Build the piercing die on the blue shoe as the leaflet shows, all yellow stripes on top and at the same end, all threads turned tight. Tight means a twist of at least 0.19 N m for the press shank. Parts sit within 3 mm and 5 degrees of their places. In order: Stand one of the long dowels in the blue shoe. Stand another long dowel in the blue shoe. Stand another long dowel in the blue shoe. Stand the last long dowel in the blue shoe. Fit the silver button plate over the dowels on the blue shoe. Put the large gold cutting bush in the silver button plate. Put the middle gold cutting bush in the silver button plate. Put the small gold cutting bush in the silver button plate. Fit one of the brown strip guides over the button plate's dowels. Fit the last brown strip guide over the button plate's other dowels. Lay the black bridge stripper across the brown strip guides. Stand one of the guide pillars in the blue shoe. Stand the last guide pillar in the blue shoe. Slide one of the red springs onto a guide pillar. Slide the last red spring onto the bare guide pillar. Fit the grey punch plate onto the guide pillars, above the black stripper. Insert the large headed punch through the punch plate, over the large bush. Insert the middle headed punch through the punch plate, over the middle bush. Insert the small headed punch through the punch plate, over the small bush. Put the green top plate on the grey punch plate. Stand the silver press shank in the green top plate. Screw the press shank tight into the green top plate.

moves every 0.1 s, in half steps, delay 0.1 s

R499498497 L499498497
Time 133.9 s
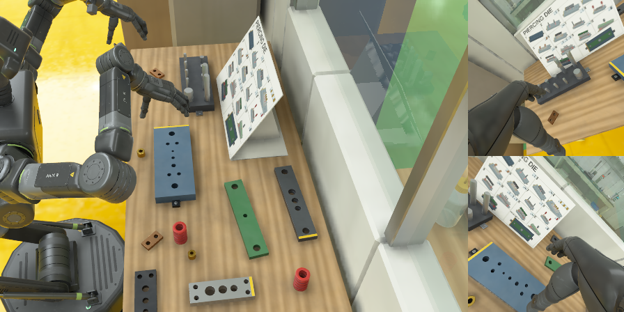C548 R453730497500600500597500526096t515488623i521606624m504606625r487607622l472604602e433705415 L413732588500600500403500474096t515512623i521394624m504394625r487393622l472396602e338723628

hold
Li501500500r500511501l500502501
Li502500500m501500500r500542494l502524507
L497496497m502500500r502564467l506554496
Li502500500r503552448l507562468
Lr502525453l504539454
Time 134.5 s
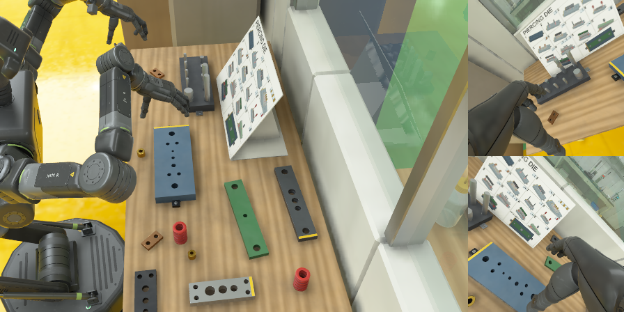C548 R453730497500600500597500526096t515488623i521606624m504606625r487607622l472604602e433705415 L413732588500600500403500474096t515512623i523394624m505394625r488449604l476436606e338722628

Ll501512464
Ll500500483
R497498497 L499498497i500502501r500500497l501500495
R493500478500496500500 L515508501500502500500t500494501i500509501m500506500l501500497
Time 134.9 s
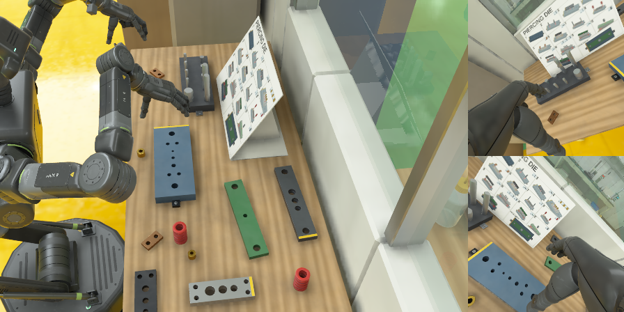C548 R453730497500600500597500526096t515488623i521606624m504606625r487607622l472604602e433705415 L413732588500600500403500474096t515512623i524395624m506394625r490460568l478461562e338722628

R486504450500488500500 L536520506500506500500t500489501i500514501m500512500
R478508412500478500500 L566538513500512500500t500488501i500512500m500512500
R470512381502470501500 L591552519501514498500t500487500i500510499m500512500
R466514363502466501500 L606564523503516499500t500487500i500511500m500512500
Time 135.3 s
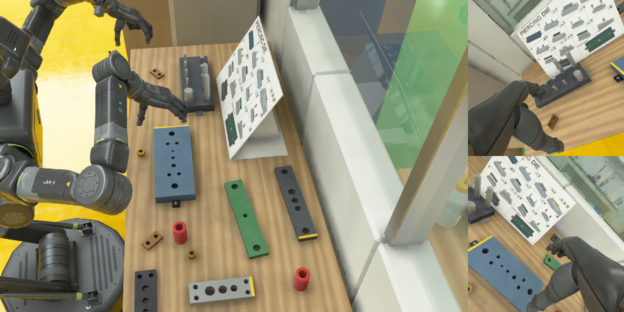C548 R450732485500600500593500536096t515488623i521606624m504606625r487607622l472604602e427712398 L423738591500600499402499479078t515501624i524409625m506405625r490460566l479461560e343725627

R464516362500464500500e408560364 L611566527503518499500t500487500i500512500m500512500
R467514376500468500500 L611568527501518498500t500487500i500513500m500512500e555512490
R471510396500474500500 L607570527501518498500t500489500i500511500m500512500e558516487
R479508422500480500500 L591564524501516498500t500490500i500505500m500510500e551520486
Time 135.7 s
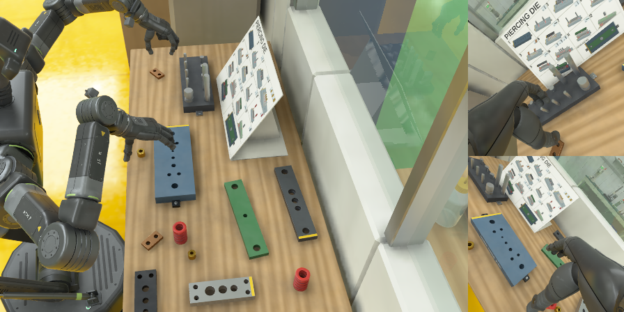C548 R444735459500600501583499556096t515488623i521606624m504606625r487607622l472604602e409723374 L446752596499600500400499491048t515485624i524424625m506420625r490460566l479461560e355728625

R486506444500484500500 L574562520501512498500t500498500i500503500m500505500
R490502467 L548550515501508496500t500498500m500503500
R494500487499496502500 L523540508t500498500i500503500m500502500l500500499
L509524503t501486497i499508499m500507498r500499498l500500498
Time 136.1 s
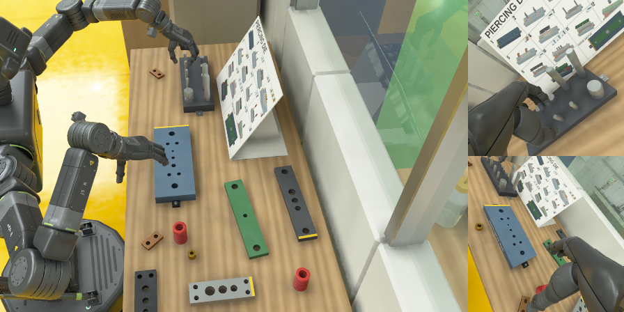C548 R441736449500600501577499564096t515488623i521606624m504606625r487607622l472604602e401727368 L459764600499600500400499500037t515480624i524428625m506428625r490460566l479461560e362732623

L502510501t500497500i500502500m500502500r500499500l500500499
Lt500501500i500498500m501499500
Lr500500501l501500501
hold
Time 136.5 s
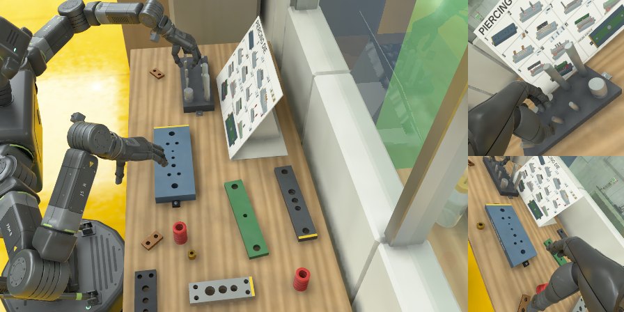C548 R441736449500600501577500564096t515488623i521606624m504606625r487607622l472604602e401727368 L460766600500600501400500500030t515475624i524430625m506430625r490459566l478461559e362733623

Lm500499500
hold
R496496499 L496496501
L496494501
hold
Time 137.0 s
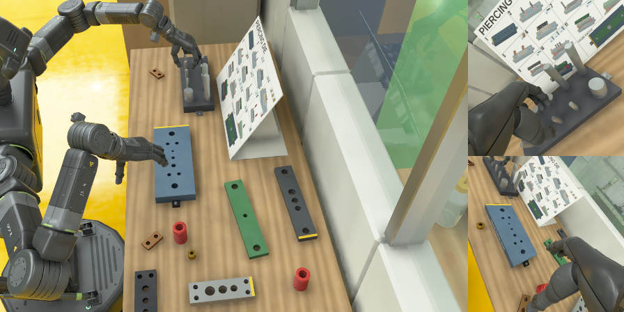C548 R441736449500600501577500564096t515488623i521606624m504606625r487607622l472604602e401727368 L460766600500600501400500499033t515477624i524429625m507429625r490460566l479461560e362733623

hold
L498498499
hold
L498502499t500498500i500503500m500503500
L498514499498502499500t500496500i500504500m500505500
L499526502i500504500
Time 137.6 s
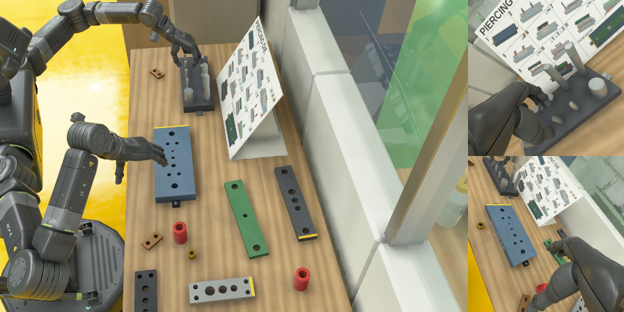C548 R441736449500600501577500564096t515488623i521606624m504606625r487607622l472604602e401727368 L460766600500600501400500500031t515476624i524430625m507430625r490460566l479461560e362733623

L499538502t500496500i500505500m500505500
L497542501t500497500i500505500m500505500
L498540499t500497500i500505500m500505500
L498530499500500500500t500497500i500505500m500505500
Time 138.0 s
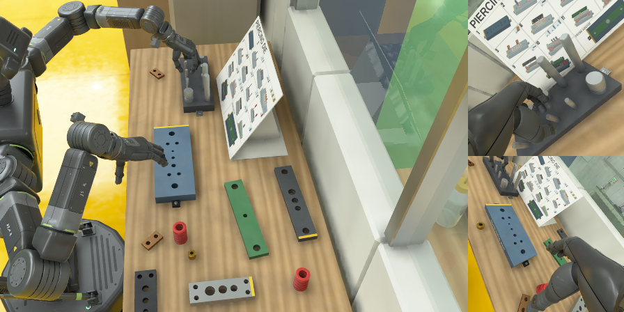C548 R441736449500600501577500564096t515488623i521606624m504606625r487607622l472604602e401727368 L460774600500600500400500500020t515472624i524436625m507436625r490460566l479461560e361737624

L498516499t500497500i500505500m500505500
Lt500497500i500505500m500505500
Lt500496500i500505500m500505500
Li500505500m500505500
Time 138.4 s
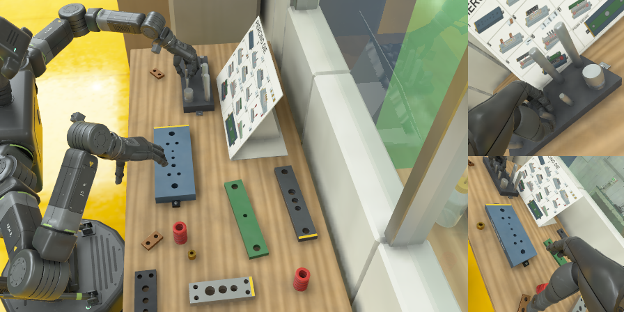C548 R441736449500600501577500564096t515488623i521606624m504606625r487607622l472604602e401727368 L460778600500600500400500500011t515469624i524442625m507442625r490460566l479461560e361737624

Lt499496500i500505500m500505500
Lt499498500i500505500m500503500
Lt500497499i500501499m500501499
Lt501492498i499502499m499503498r500500498l500500498
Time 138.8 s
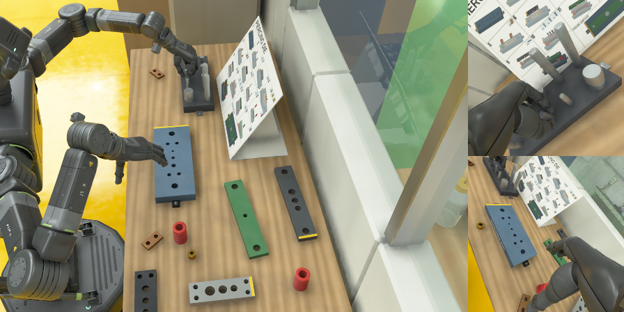C548 R441736449500600501577500564096t515488623i521606624m504606625r487607622l472604602e401727368 L460778600500600500400500500006t515467625i524447626m507446626r490460566l479461560e361737624

Lt501489497i499502498m499504497r500500497
Lt501492498l501500497
Li499504498m500505498r500500497
Lr500500497l501499497
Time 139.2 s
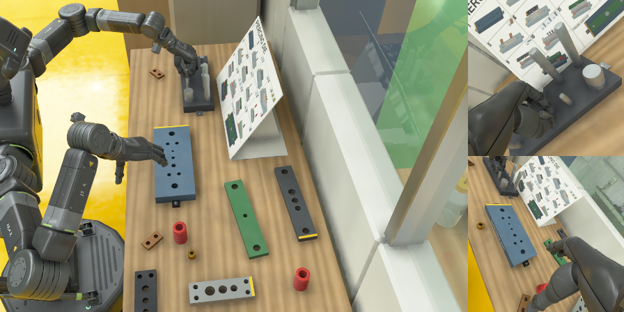C548 R441736449500600501577500564096t515488623i521606624m504606625r487607622l472604602e401727368 L460778600500600500400500500004t516465624i524446625m506446625r490460563l479461557e361737624

Lt500493498
L498482499i499504499r500500497l500500498
L496460499l500500498e500480500
L487440483500502500500t499493498r500499497l500500498
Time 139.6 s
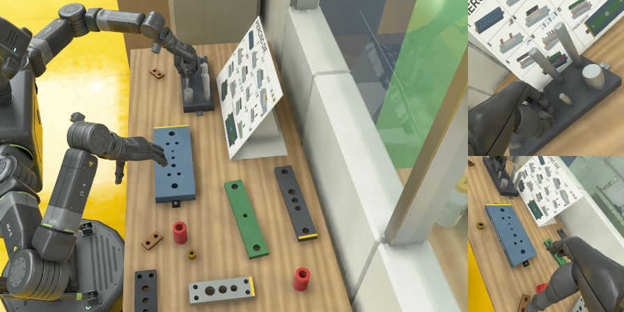C548 R441736449500600501577500564096t515488623i521606624m504606625r487607622l472604602e401727368 L460776600500600500400500500003t516465624i524446625m506446625r490460560l479460554e361736624

L472434458500504500500
L463440423500508500500
L463454396500510500500t500491497i499505498m500506497r500499498l500499499
L472472376499512502500t500489496
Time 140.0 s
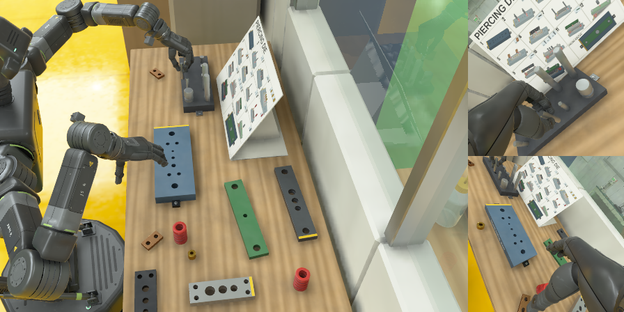C548 R441736449500600501577500564096t515488623i521606624m504606625r487607622l472604602e401727368 L455764589501600500400501504003t516465624i524447625m506446625r490459558l479460553e361732624

L485486368499512502500l500499499e548482479
L497496365500512500500r499499499l500499499e564482468
L501502365500512500500t500490497e574484458
L503506365500512500500e579490451
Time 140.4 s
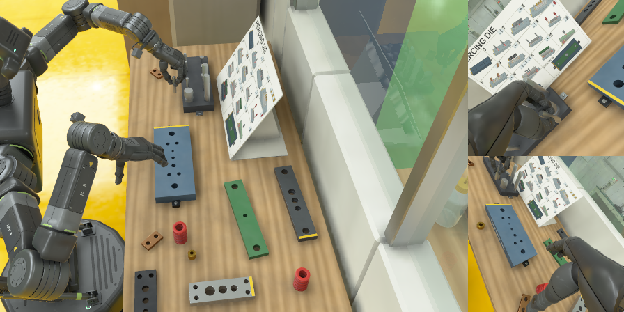C548 R441736449500600501577500564096t515488623i521606624m504606625r487607622l472604602e401727368 L452762563500600500401500512003t516464624i524447625m507446625r490458556l478459551e373729618

L501506365500512500500t500492498i499504499r500499499e579490445
L502508369500510500500t499493498i499503499m499505498r500499500e580492435
L503508372498510499500e575492431
L507512386498510499500t500492498
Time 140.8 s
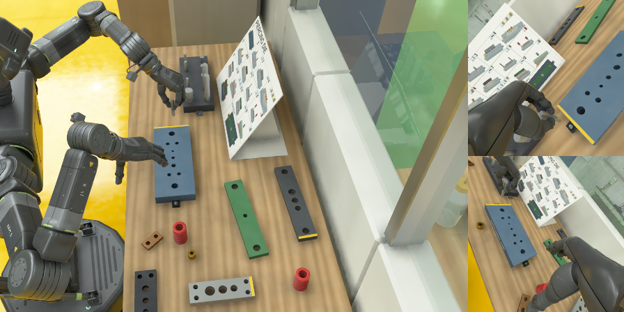C548 R441736449500600501577500564096t515488623i521606624m504606625r487607622l472604602e401727368 L453764535500600500402500520003t516465624i524447625m507446625r490457556l478458551e390727605

L511514410498508499500t500490497i499504498m500506497
L512520443500506500500t500489497
R497496503 L512524472t500491497i499504499
L508520490498502499500t500493498i499503500m499505498
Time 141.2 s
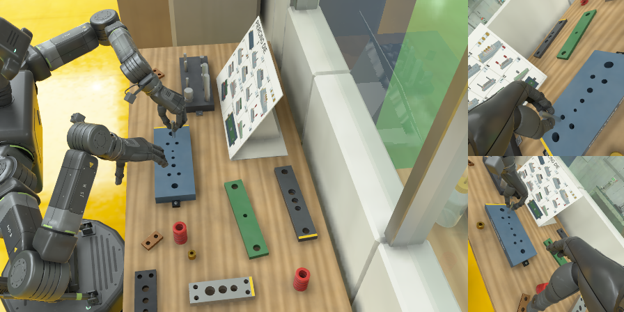C548 R441736448500600501577500564096t515488623i521606624m504606625r487607622l472604602e401727368 L455767519500600500403500525003t516465624i524447625m507446625r490457556l478458551e397727596

hold
Lt499493498i499503499
hold
hold
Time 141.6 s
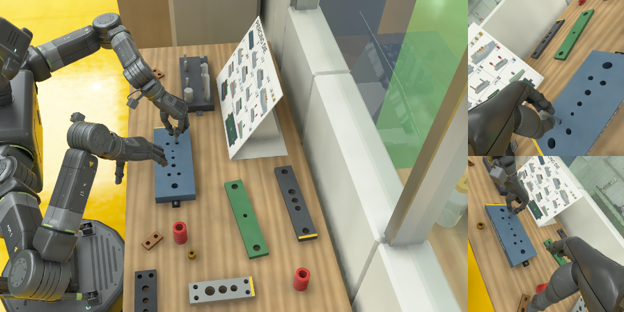C548 R441736449500600501577500564096t515488623i521606624m504606625r487607622l472604602e401727368 L457770517500600499403500526003t516465624i524447626m506446626r490457556l478458551e398729595

hold
hold
L497498503
hold
L497498503
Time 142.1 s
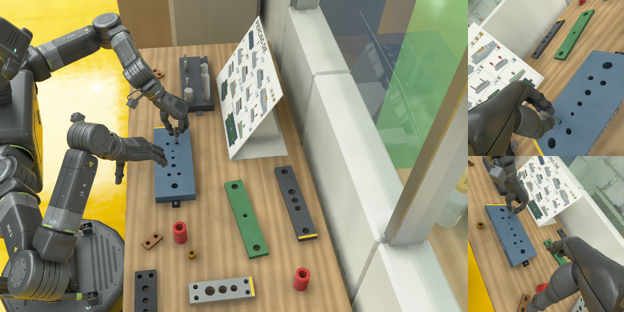C548 R441736449500600501577500564096t515488623i521606624m504606625r487607622l472604602e401727368 L457770518500600499403500526003t516465624i524447626m506446626r490457556l478458551e398729595

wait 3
L499498504501500498500
L499498504498500493500
L499500504
L497502503
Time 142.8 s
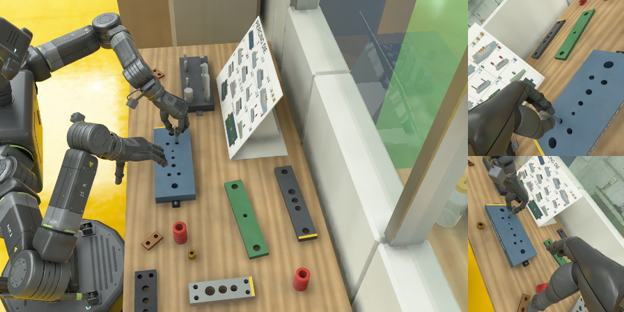C548 R441736449500600501577500564096t515488623i521606624m504606625r487607622l472604602e401727368 L457770518502600499403503526003t516465624i524447626m506446626r490457556l478458551e397730597

L497504501
L497508501
L497510501
L497508501
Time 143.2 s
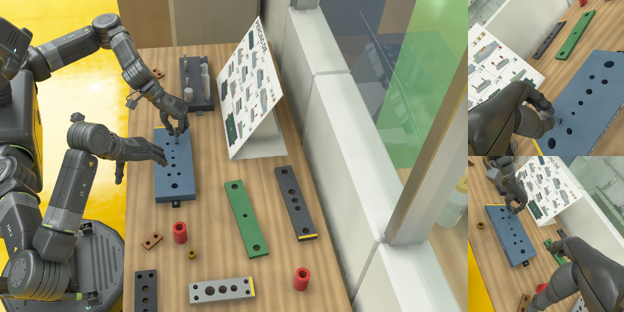C548 R441736449500600501577500564096t515488623i521606624m504606625r487607622l472604602e401727368 L457772518503600499403503526003t516465624i524447626m506446626r490457556l478458551e397731597

L497506501
L497508501t499492497i499504498m500505497
L497508501t499490497m500506497
L499508502t500489496
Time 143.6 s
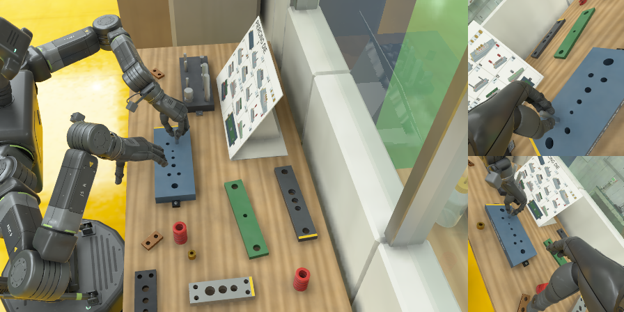C548 R441736449500600501577500564096t515488623i521606624m504606625r487607622l472604602e401727368 L457774518503600499403503526003t515465624i524447625m506446625r490457556l478458551e397732597

L497508501
L497510501
L497508501
L497508501e499500502
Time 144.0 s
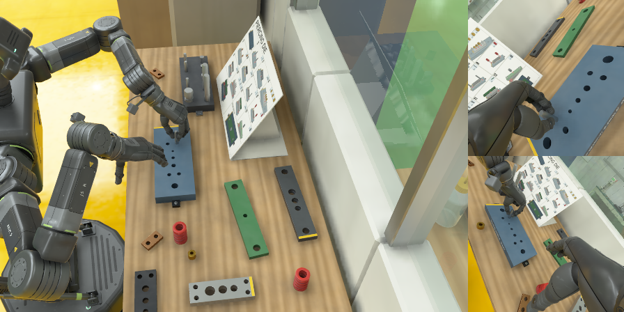C548 R441736449500600501577500564096t515488623i521606624m504606625r487607622l472604602e401727368 L457776518503600499403503526003t516464624i524447625m506446626r490457556l478458551e397734597

L497506501t499492498e499498502
Lt499493498i499503499m499505497
hold
hold
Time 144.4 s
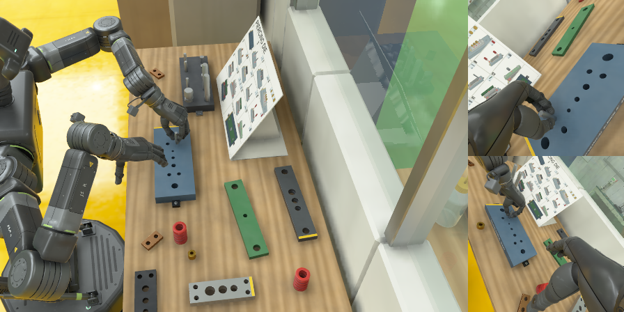C548 R441736449500600501577500564096t515488623i521606624m504606625r487607622l472604602e401727368 L457777518503600499403503526003t515465624i524447625m506446625r490457556l478458551e397733597

L497498501498498499500t500496499i500501500m500503499
L497498501498496499500t500499500i500501500m501500500
L497496501500498500500t500501500i500499500m501499500
L497492501500502500500t500502500i500498500m500498500
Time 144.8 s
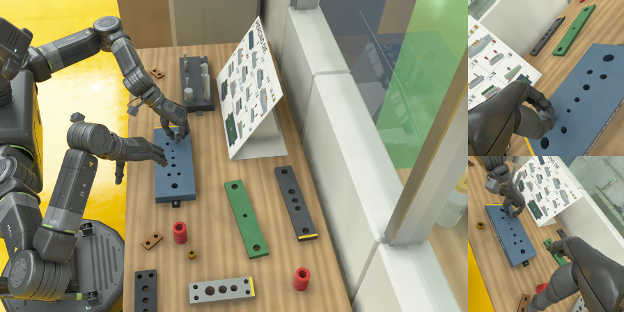C548 R441736449500600501577500564096t515488623i521606624m504606625r487607622l472604602e401727369 L457777518503600498403503524005t515466624i524446626m506446626r490457556l478458551e397733597

L497474501500504500500t500502500i500497500m500498500
L497450508501500498500t500502500i500497500m500497500
L490434528501492498500t500507500i500490500m500490500r500501502l500501501
L478430556500482500500t500512500i500485500m500485500r500500504l501502505
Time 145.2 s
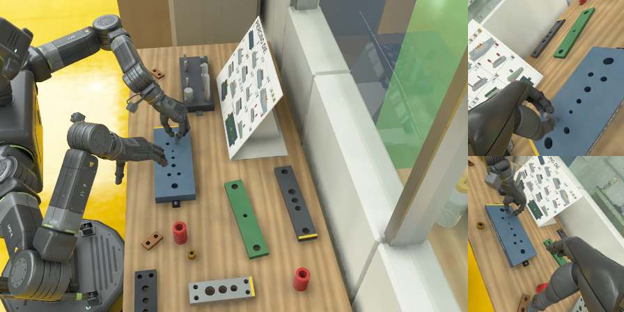C548 R441736449500600501577500564096t515488623i521606624m504606625r487607622l472604602e401727369 L457771519503600499403504525010t515468624i524443625m506443625r490457556l478458551e396729598

L465450592499470502500t500509500r500501504l500501504e447468553
L458472619499462502500r500503505l501502504
L463488635501458503500t500501500r500503504l501502503
L477492638501458503500r500501504l501501503
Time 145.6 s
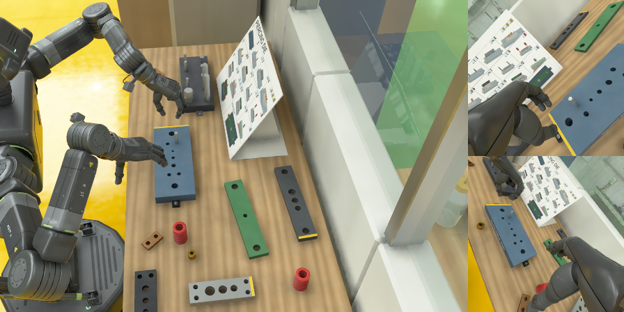C548 R441736449500600501577500564096t515488623i521606624m504606625r487607622l472604602e401727368 L450762539503600499400503503034t515478624i524429625m506429626r490459562l478461556e383726611

L499494635501458503500r500499503e438500544
L520494636501458503500r500500502e447500534
L538494632501458503500l500500501e471498517
L550498622499460502500r500500501l500500501
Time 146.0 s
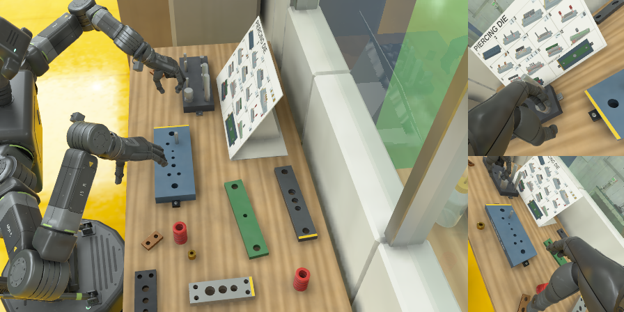C548 R441736449500600501577500564096t515488623i521606624m504606625r487607622l472604602e401727368 L451761566502600500404501473035t515478624i524429625m506428626r490460565l479461558e372726618

L547506601499466502500
L539514582502472501500
L523522548502482501500
L513524524500490500500
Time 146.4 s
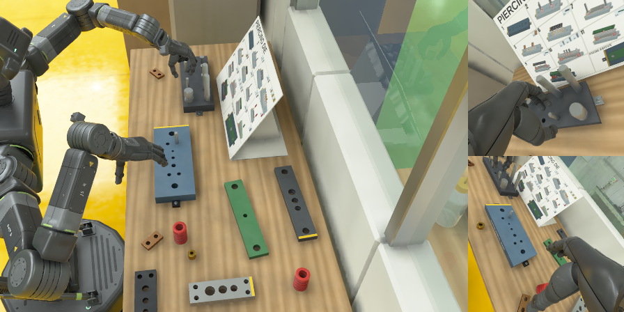C548 R441736449500600501577500564096t515488623i521606624m504606625r487607622l472604602e401727368 L460763586500600500412500452035t515478624i524429625m506428626r490460566l479461559e373728618

L504518508501496498500
hold
hold
hold
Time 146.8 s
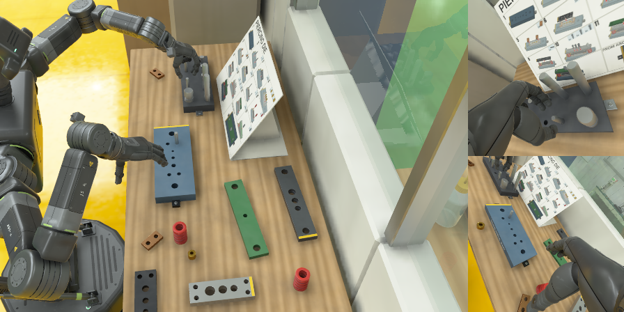C548 R441736449500600501577500564096t515488623i521606624m504606625r487607622l472604602e401727368 L461767588501600500413500450035t515478624i524429625m506428626r490460566l479461559e373729618

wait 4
L498510499t500495500i500505500m500506500
L498524499
L497538501501500503500t500495500i500505500m500506500
L497540501t500496500i500506500m500506500
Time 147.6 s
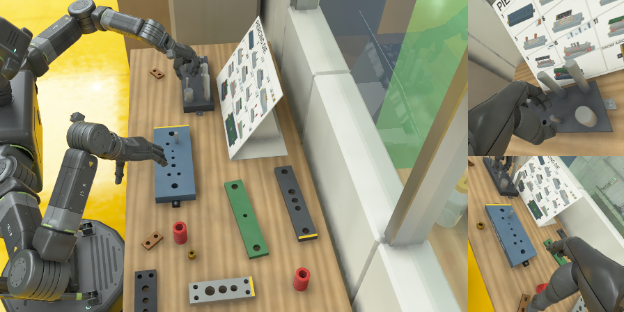C548 R441736449500600501577500564096t515488623i521606624m504606625r487607622l472604602e401727368 L461770588500600500413500450026t515474624i524433626m506434626r490460566l479461559e373731618

L498536499500500500500t500496500i500505500m500506500
L498528499t500496500i500506500m500506500
L498516499t500496500i500506500m500506500e497502501
Lt500496500i500506500m500506500
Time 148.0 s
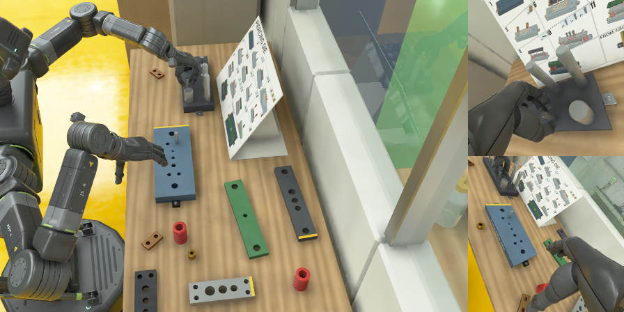C548 R441736449500600501577500564096t515488623i521606624m504606625r487607622l472604602e401727368 L461777588500600500413500450015t515470624i524439626m506440626r490460566l479461559e373734618

Lt500496500i500506500m500506500
Lt500495500i500506500m500506500
Lt499497500i500506500m500501499
Lt500496499i499502499m500503498
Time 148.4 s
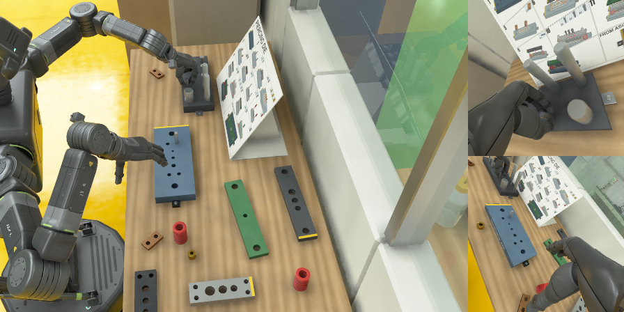C548 R441736449500600501577500564096t515488623i521606624m504606625r487607622l472604602e401727368 L461777588500600500413500450006t516466625i524446626m507445627r490460566l479461559e373733618

Lt500492497i499502498m499505497r500500497l500499498
Ll501500497
Lt500491497i499504498m499507497r500500497l501499497
Li499504499r500500497l501499498
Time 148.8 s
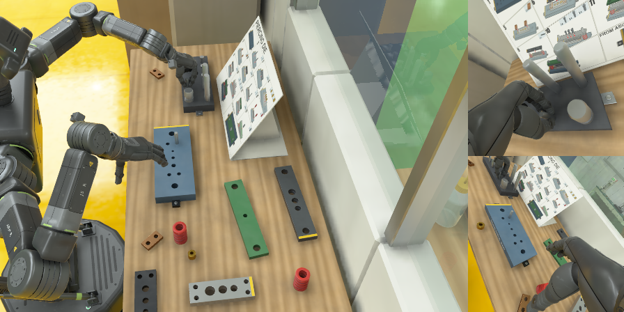C548 R441736449500600501577500564096t515488623i521606624m504606625r487607622l472604602e401727368 L461778588500600500413500450004t516465624i524447625m506445626r490460564l479461557e373733618

Lt500492498r500500497l501499498
Ll500500498
Lr500500497l500500498
L497484501
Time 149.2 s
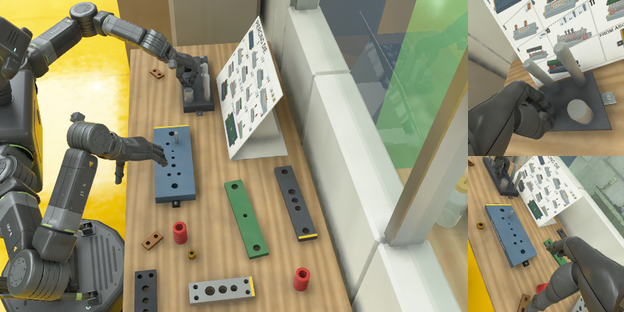C548 R441736449500600501577500564096t515488623i521606624m504606625r487607622l472604602e401727368 L461778588500600500413500450003t516465624i524447625m506446626r490460561l479460554e373733618

L497460501r500499497l500499498
L488442485500504500500
L472436458500514500500
L453448428500524500500
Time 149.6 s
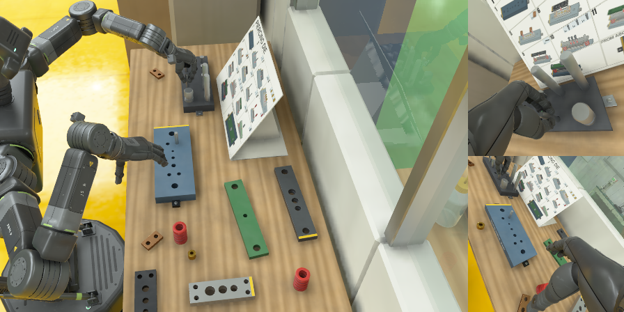C548 R441736449500600501577500564096t515488623i521606624m504606625r487607622l472604602e401727368 L460770586500600500412500452003t516465624i524447625m506446626r490459558l478459552e372730618

L436468405500530500500t500489497m500507497r500499499l500499499e493482502
L427486389500534500500t500488497i499504499e498486499
L423494382500536500500t500488496m500508496e506488496
L428496381499536502500i499505498r499499499e519490490
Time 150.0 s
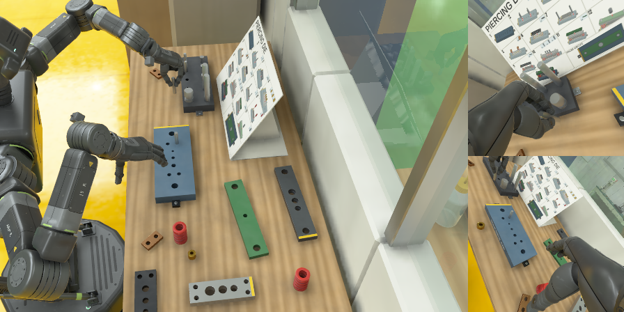C548 R441736449500600501577500564096t515488623i521606624m504606625r487607622l472604602e401727368 L447764566500600501404501472003t516464625i524447626m506446626r490458557l478458551e372727618

L431498376499536502500e535490479
L449498374497534501500t499488496e553490464
L473498367497534501500e573488443
L503498365499536502500e585488426
